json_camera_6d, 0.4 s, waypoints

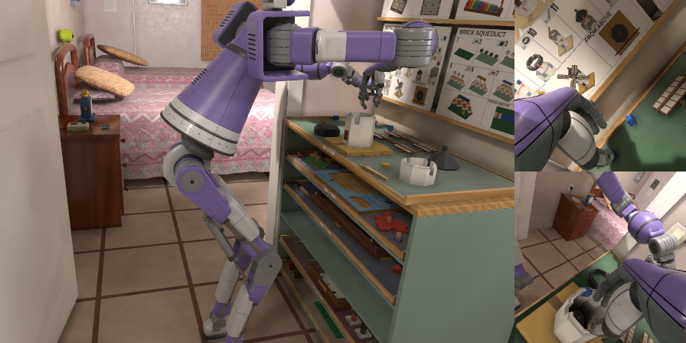R 382 -249 1407, -7 94 34, -54 -32 78, 26, tips 14 26 125, 24 67 125, 6 67 125, -10 40 65. L 479 -282 1765, 22 81 54, -97 25 3, 31, tips 15 -24 124, 23 -71 125, 7 -69 125, -10 -40 65. Base. Camera 1235, 5 -94 -35
{"right": {"position": [0.382, -0.249, 1.407], "rotation": [-0.838, 0.128, -0.531, -0.542, -0.320, 0.777], "gripper": 0.026, "thumb": [0.014, 0.026, 0.125], "index": [0.024, 0.067, 0.125], "middle": [0.006, 0.067, 0.125], "ring": [-0.010, 0.040, 0.065]}, "left": {"position": [0.479, -0.282, 1.765], "rotation": [0.107, 0.527, -0.843, -0.969, 0.246, 0.030], "gripper": 0.031, "thumb": [0.015, -0.024, 0.124], "index": [0.023, -0.071, 0.125], "middle": [0.007, -0.069, 0.125], "ring": [-0.010, -0.040, 0.065]}, "base": [0.000, 0.000, 0.000]}

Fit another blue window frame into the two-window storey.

{"right": {"position": [0.445, -0.237, 1.344], "rotation": [-0.993, -0.022, -0.115, -0.100, -0.351, 0.931], "gripper": 0.026, "thumb": [0.015, 0.026, 0.125], "index": [0.024, 0.067, 0.125], "middle": [0.006, 0.067, 0.125], "ring": [-0.010, 0.040, 0.066]}, "left": {"position": [0.510, -0.254, 1.827], "rotation": [0.157, 0.535, -0.830, -0.965, 0.262, -0.014], "gripper": 0.022, "thumb": [0.015, -0.027, 0.125], "index": [0.023, -0.066, 0.126], "middle": [0.007, -0.066, 0.126], "ring": [-0.010, -0.040, 0.065]}, "base": [0.000, 0.000, 0.000]}
